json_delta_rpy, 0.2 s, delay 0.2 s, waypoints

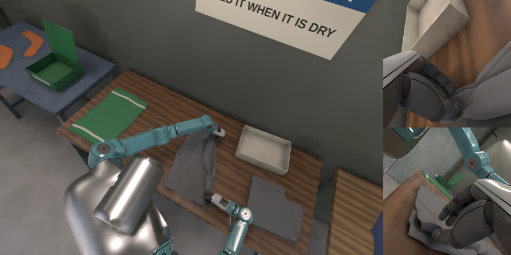R 418 -103 39, -17 56 -81, -24 78 58, 16, tips 15 31 125, 21 62 125, 4 63 125. L 719 171 36, 8 22 -97, -81 59 7, 16, tips 15 -31 124, 21 -62 125, 4 -63 125. Base. Camera 69 -251 1166, 41 41 -81, 79 -60 10

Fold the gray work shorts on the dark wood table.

{"right": {"position": {"x": 0.0, "y": 0.0, "z": 6.0}, "rotation": {"roll": -0.1, "pitch": 0.0, "yaw": 0.0}, "grip": 0.29, "thumb": {"thumb_x": 0.0, "thumb_y": -5.9, "thumb_z": 0.0}, "index": {"index_x": 0.0, "index_y": 6.0, "index_z": -0.1}, "middle": {"middle_x": 0.0, "middle_y": 6.0, "middle_z": 0.0}}, "left": {"position": {"x": 0.0, "y": 0.0, "z": 7.3}, "rotation": {"roll": 0.0, "pitch": 0.2, "yaw": -0.4}, "grip": 0.30, "thumb": {"thumb_x": 0.0, "thumb_y": 6.1, "thumb_z": 0.0}, "index": {"index_x": 0.3, "index_y": -6.1, "index_z": 0.0}, "middle": {"middle_x": 0.0, "middle_y": -6.0, "middle_z": -0.1}}, "base": {"forward": -0.2, "left": 0.6, "turn_left": 0.0}}
